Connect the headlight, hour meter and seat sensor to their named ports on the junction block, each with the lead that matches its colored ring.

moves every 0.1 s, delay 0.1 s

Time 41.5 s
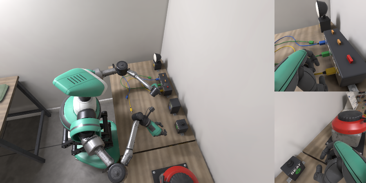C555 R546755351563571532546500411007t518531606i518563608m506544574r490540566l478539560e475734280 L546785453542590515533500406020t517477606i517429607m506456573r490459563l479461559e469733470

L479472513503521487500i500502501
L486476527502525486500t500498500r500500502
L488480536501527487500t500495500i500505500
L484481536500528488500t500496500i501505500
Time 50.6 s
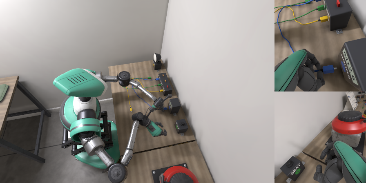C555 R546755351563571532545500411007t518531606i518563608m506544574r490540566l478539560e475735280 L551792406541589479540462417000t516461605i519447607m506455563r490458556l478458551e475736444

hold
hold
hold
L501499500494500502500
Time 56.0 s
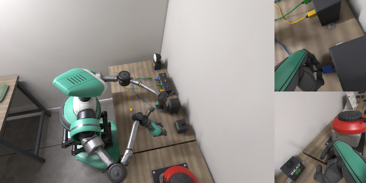C555 R546755351563571532545500411007t518531606i518563608m506544574r490540566l478539560e475734280 L556792406532585459534449421000t515461605i519446608m506455563r490458556l478458551e475735445

L487499498
L491499499
hold
hold
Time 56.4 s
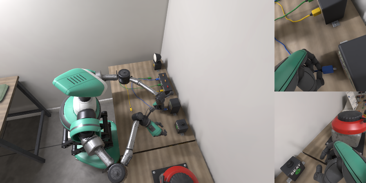C555 R546755351563571532545500411007t518531606i518563608m506544574r490540566l478539560e475734280 L551792405532585459534449421000t515461605i519446608m506455563r490458556l478458551e474735450

hold
hold
L501497500500496501500
L502495501500491502500
L504495501500490502500
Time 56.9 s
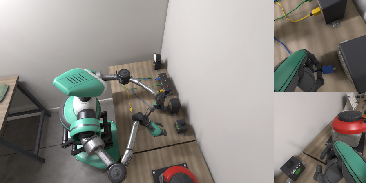C555 R546755351563571532545500411007t518531606i518563608m506544574r490540566l478539560e475734280 L552792405532586459536449421000t515461605i519446608m506455563r490458556l478458551e474735449

L505496501500491502500
L507498502
L507498502
L506499502
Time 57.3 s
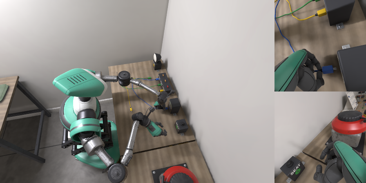C555 R546755350563571532545500411007t518531606i518563608m506544574r490540566l478539560e475734280 L554790406534586463546450426000t515461605i519446608m506455563r490458556l478458551e475734444

L506499501
L505500501500503499500
L505499501500507499500
L505499502500510500500
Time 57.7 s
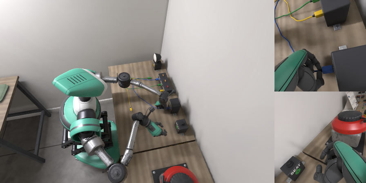C555 R546755351563571532545500411007t518531606i518563608m506544574r490540566l478539560e475734280 L556790406534586463545450426000t515461605i519446608m506455563r490458556l478458551e475734440

L505499502500511500500
L505500501500508500500
hold
hold
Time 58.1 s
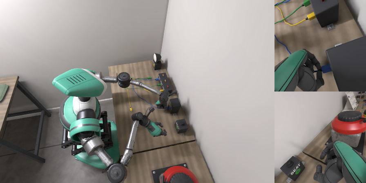C555 R545755351563571532545500411007t518531606i518563608m506544574r490540566l478539560e475734280 L557790406529586459535450421000t515461605i519446608m506455563r490458556l478458551e475734440

hold
L504500502500506500500t505481489i504519487r500499500
L506500502500511500500t506477484i505522482
L508500502500511500500
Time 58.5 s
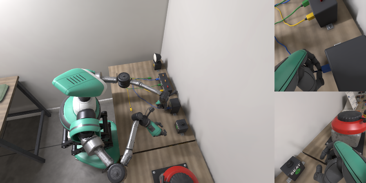C555 R545755350563571532545500411007t518531606i518563608m506544574r490540566l478539560e475734280 L557790406528586458533450420000t515461605i519446608m506455563r490458556l478458551e475734440

L509499502500507499500
L509500502500504499500
L510500503
hold
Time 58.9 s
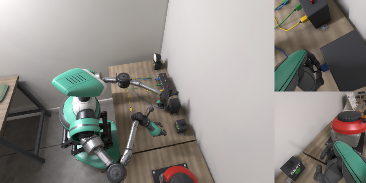C555 R545755350563571532545500411007t518531606i518563608m506544574r490540566l478539560e475734280 L557790406523586455524450417000t515460604i519445608m506455563r490457556l478458551e475733439

hold
L509500504
hold
hold
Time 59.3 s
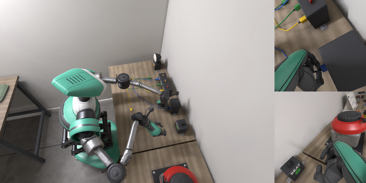C555 R545755350563571532545500411007t518531606i518563608m506544574r490540566l478539560e475734280 L558790406523586455524450417000t514460604i519445608m506455563r490457556l478458551e475734437

Lt507478484i506524481
L508500504
L510501505
L511502505
hold
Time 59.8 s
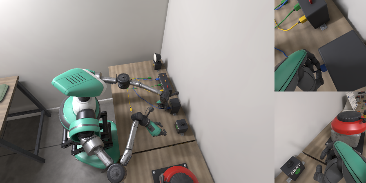C555 R545755351563571532545500411007t518531606i518563608m506544574r490540566l478539560e475734280 L558790406523586455524450417000t514459604i519445608m506455563r490457556l478458551e475734436

hold
hold
L506499504
L502500504
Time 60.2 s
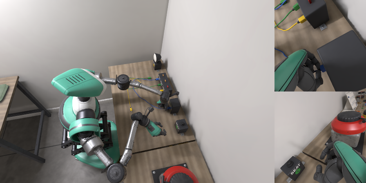C555 R544754351563571532545500411007t518531606i518563608m506544574r490540566l478539560e475734280 L559791406523586455524450417000t514458604i519444608m506455563r490457556l478458551e474734435

L500500503
L498499502
L498499501
hold
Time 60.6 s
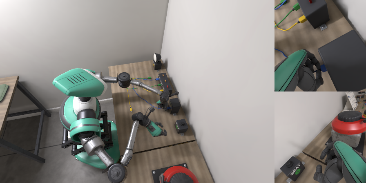C555 R546755350563571532545500411007t518531606i518563608m506544574r490540566l478539560e475734280 L558791406524586455524450417000t514459604i519445608m506455563r490457556l478458551e475734441

hold
Lt507479485
Lt506487491i504516488m500500502r500501502l500501501
Lt503502500i500499497m500501507r500501504l501502505
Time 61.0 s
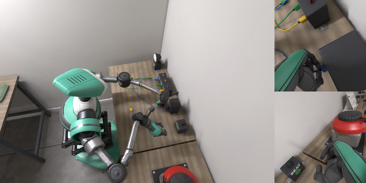C555 R546755350563571532545500411007t518531606i518563608m506544574r490540566l478539560e475734280 L558791406523586455524450417000t514459604i519445608m506455563r490457556l478458551e475734441

Lt502514501i498486499r500502508
Lt501517503i498484500l501501507
Lt501517503i498485501m500500502
Lt500507501i499494501m500500505r500500502
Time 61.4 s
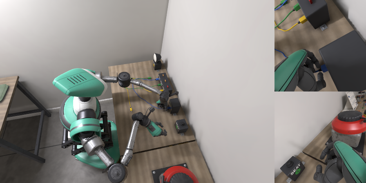C555 R546755351563571532545500411007t518531606i518563608m506544574r490540566l478539560e475734280 L558791407523586455524450417009t517470605i518435607m506456569r490459563l479461556e475734441

Li500499500r500500502
hold
Lt500499500i500501500
L499497501i500501500
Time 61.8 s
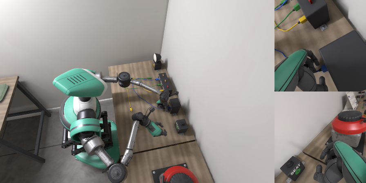C555 R546755351563571532545500411007t518531606i518563608m506544574r490540566l478539560e475734280 L558791407523586455523450417019t517477607i517429608m506457574r490460566l479461559e475734441

L495490504
L490481508
L478472510
L467468508
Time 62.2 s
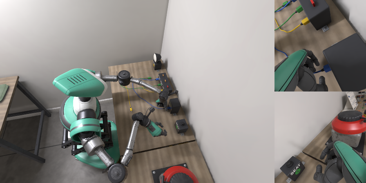C555 R546755350563571532545500411007t518531606i518563608m506544574r490540566l478539560e475734280 L556787408523586455523450417018t517476607i517430608m506456574r490460566l479460559e475732446

L463471503
L465477497
L473484495
L480489495
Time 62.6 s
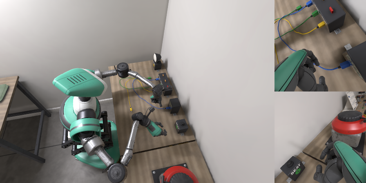C555 R545755351563571532545500411007t518531606i518563608m506544574r490540566l478539560e475734280 L543776410524586455523450417018t517476607i517430608m506456574r490460566l479460559e472728462

L489494497
hold
hold
hold
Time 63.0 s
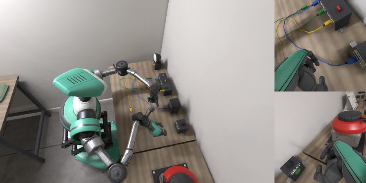C555 R546755351563571532545500411007t518531606i518563608m506544574r490540566l478539560e475734280 L538773408523586455523450417018t517476607i517430608m506456574r490460566l479460559e471727465

B500504500
B500516500
B500532500
B500546500
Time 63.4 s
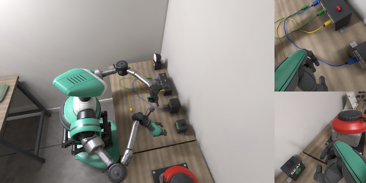C555 R545756351563571533545501411007t518531606i518563608m506544574r490540566l478539560e475734282 L537773409523586455524450416018t517476607i517430608m506456574r490460566l479460559e470727467

B500553500
B500552500
B500542500
B500525500
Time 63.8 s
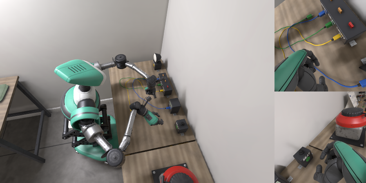C555 R541755372563571532546500411007t518531606i518563608m506544574r490540566l478539560e471734301 L533773430523586455524450417018t517476607i517430608m506456574r490460566l479460559e466727486

hold
hold
hold
hold
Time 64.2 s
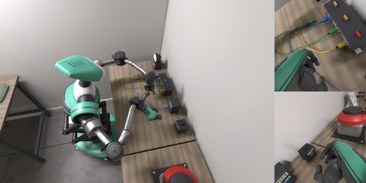C555 R540755378563571532545500411007t518531606i518563608m506544574r490540566l478539560e470734307 L532773436523586455523450417018t517476607i517430608m506456574r490460566l479460559e465727492

hold
hold
hold
hold
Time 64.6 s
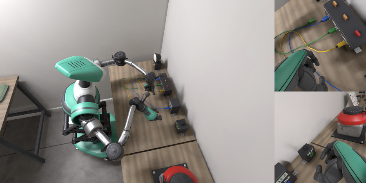C555 R540755378563571532546500411007t518531606i518563608m506544574r490540566l478539560e470734307 L532773436523586455524450417018t517476607i517430608m506456574r490460566l479460559e465727492

hold
hold
L494500498502503496500t500498500i500502500
L487500495505506491500t501496500i501505500
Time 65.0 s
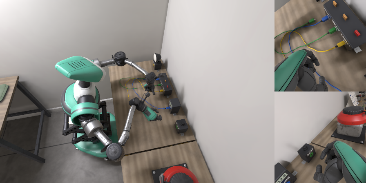C555 R540755378563571532545500411007t518531606i518563608m506544574r490540566l478539560e470734307 L532773435523586455524450417018t517476607i517430608m506456574r490460566l479460559e465727492

L478500492509511485500t501496500
L472499491510516482500t501496499i501505500
L468501490509520482500
L468503490508522484500t500498500
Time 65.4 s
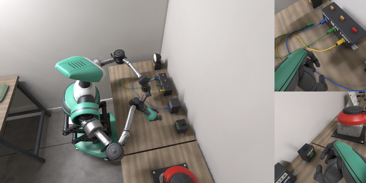C555 R540755378563571532545500411007t518531606i518563608m506544574r490540566l478539560e470734307 L525773433532586460503456410012t518472607i518435608m506456574r490460566l479460559e462726498

L468505489507524486500t500498500
L468505489506526488500t500499500
L469506489505527489500t500496498i501506498m500500499r500500499l500500499
L470507490505527490500t500499500i500501500m499500500r500501500l500501500
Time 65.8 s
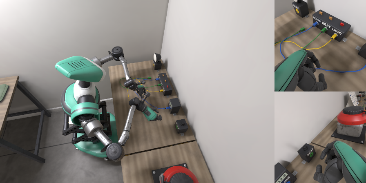C555 R540755378563571532546500411007t518531606i518563608m506544574r490540566l478539560e470734307 L512775429536582456465468412008t518470606i518437608m506456574r490460566l479460559e458725506

L470508491505527490500t500495498i500505498m500500499r500500499l500500499
L471509491505528491500t500501501i499497501m500500501r500500501l500500501
L472510490505528492500
L472511490506528494500m500500501
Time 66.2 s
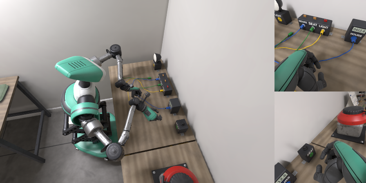C555 R540755378563571532546500411007t518531606i518563608m506544574r490540566l478539560e470734307 L500778424530581449431481430003t518466605i518440606m506457574r490460565l478461559e453725514

L473511490508527495500
L475511490510526496500
L480511491510523496500e497494503
L486512494510519497500
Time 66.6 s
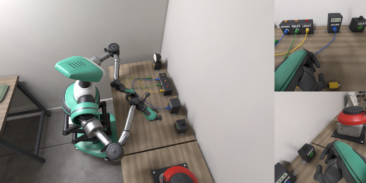C555 R540755378563571532545500411007t518531606i518563608m506544574r490540566l478539560e470734307 L489782420516585449409493459007t518469606i518437608m506457575r490460566l478461560e449726518

L493512497508513498500
L497512498506508499500
L499508499503504500500
hold
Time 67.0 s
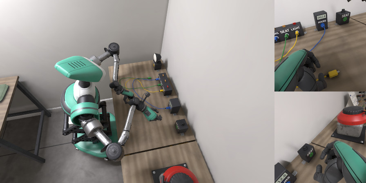C555 R540755378563571532545500411007t518531606i518563608m506544574r490540566l478539560e469734307 L485787419510590457402500478007t518469606i518437608m506457575r490460566l478461560e449725517

hold
hold
hold
L501506496
L501512492
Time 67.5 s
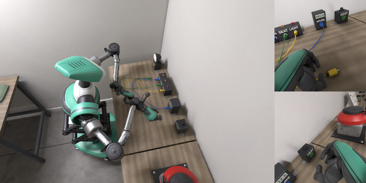C555 R540755378563571532545500411007t518531606i518563608m506544574r490540566l478539560e469734307 L485788419509590457402500480007t518469606i518437608m506457575r490460566l478461560e450725517

L500518490
L500519491
L500518494
L500515497
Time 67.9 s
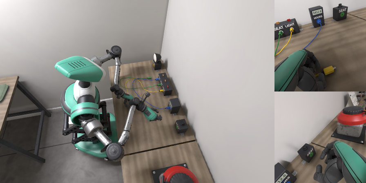C555 R540755378563571532545500411007t518531606i518563608m506544574r490540566l478539560e469734307 L485795415509590457402500480007t518469606i518437608m506457575r490460566l478461560e453729513

L500510500
L499507500
hold
hold
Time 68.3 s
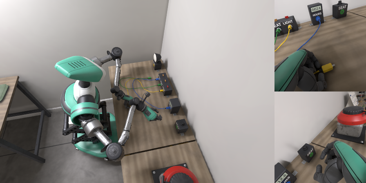C555 R540755378563571532545500411007t518531606i518563608m506544574r490540566l478539560e469734307 L485799415509590457402500479007t518468606i518437607m506457575r490460566l478461560e454732512

L500501500
Lt499501501
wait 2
L499501500i500500501
Lt499496501i500505501
hold
Lt500496500i501505500
Li501506500
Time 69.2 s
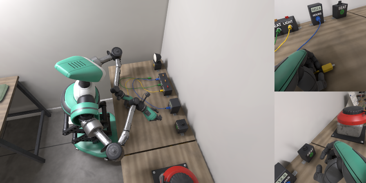C555 R540755378563571532545500411007t518531606i518563608m506544574r490540566l478539560e469734307 L485799415509590457402500480003t518466607i518440608m506457575r490460566l478461560e454732512

Lt500498500
Li500505500
Lt500502500i500501500
Lt500496497i501506496m500500498r500500498l501500499
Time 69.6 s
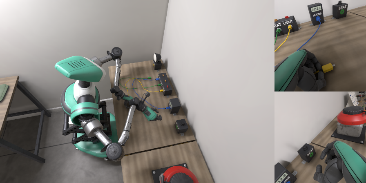C555 R540755378563571532545500411007t518531606i518563608m506544574r490540566l478539560e469734307 L485799415509590457402500479000t518464606i519445608m506457575r490460566l478461560e454732512

Lt501490494i502511493m500500497r500500497l501500497
Lt501486493i503513492m500500497
L500494500t501489495i502510494m500500497r500500497l501500497
L500482500t500494498i500507497m500500497r500500497l501500497
